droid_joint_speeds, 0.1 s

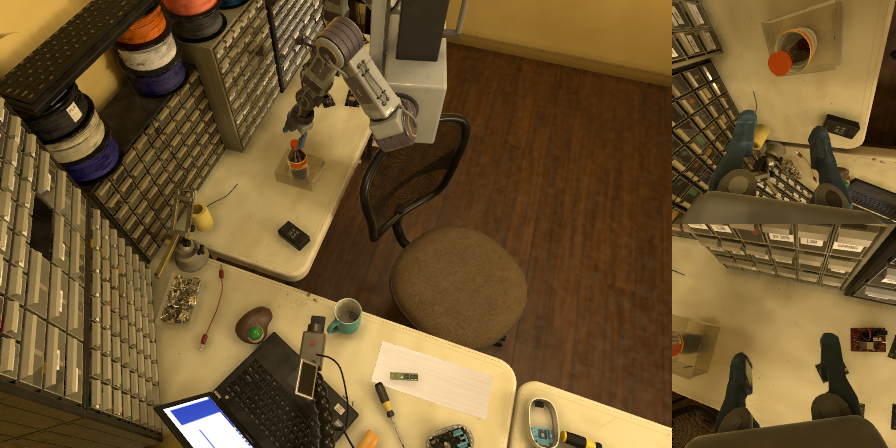R joints 139 6 -20 137 -28 24 -37, 358 -255 212, 53 14 -84, 25 -97 0, 72. L joints 152 -6 33 130 21 -4 -105, 344 94 258, 35 0 -94, -71 66 -26, 56. Torso joints 595. Base. Camera 73 1033 1282, 8 -52 -85, -99 -12 -2

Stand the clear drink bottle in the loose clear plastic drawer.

done
